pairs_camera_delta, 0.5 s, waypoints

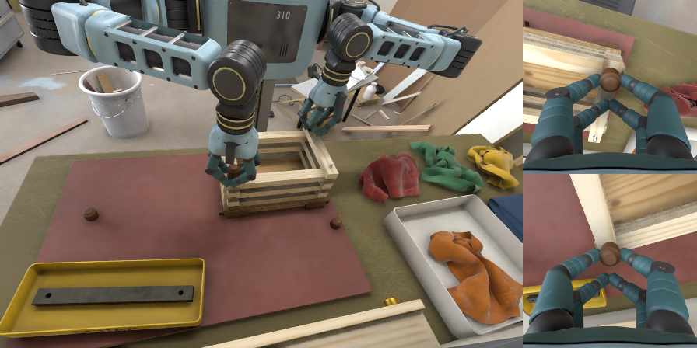R -59 4 504, -12 64 76, 99 14 4, 18, tips 18 -17 131, 19 18 131, -19 5 127, -19 -7 127. L 143 -121 641, -12 64 76, 91 -24 35, 19, tips 19 18 131, 19 -17 131, -19 -7 127, -19 5 127. Base. Camera 551, 12 -64 -76

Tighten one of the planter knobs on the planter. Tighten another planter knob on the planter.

R: position x=+2 y=-1 z=-1 rotation rx=+0.4 ry=-2.0 rz=-2.4 grip=+10 thumb thumb_x=+0 thumb_y=-7 thumb_z=+0 index index_x=+0 index_y=+7 index_z=+0 middle middle_x=+0 middle_y=+9 middle_z=+1 ring ring_x=+0 ring_y=-8 ring_z=+1 | L: position x=+0 y=+0 z=+0 rotation rx=+0.4 ry=-1.8 rz=-2.1 grip=+10 thumb thumb_x=+0 thumb_y=+7 thumb_z=+0 index index_x=+0 index_y=-7 index_z=+0 middle middle_x=+0 middle_y=-8 middle_z=+1 ring ring_x=+0 ring_y=+9 ring_z=+1 | base forward=-1 left=+0 turn_left=+0.0
